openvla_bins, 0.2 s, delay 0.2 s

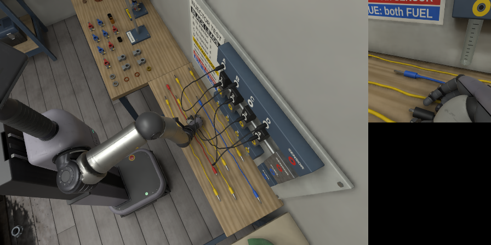R 43 -26 1103, -21 -32 92, 93 -36 9, 14, tips 15 20 104, 14 57 105, 5 37 62, -8 34 56. Base. Camera 1819, -8 -38 -92

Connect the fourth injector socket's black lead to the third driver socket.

129 129 126 128 128 128 0 130 142 122 130 115 122 128 128 127 128 128 127 128 128 128
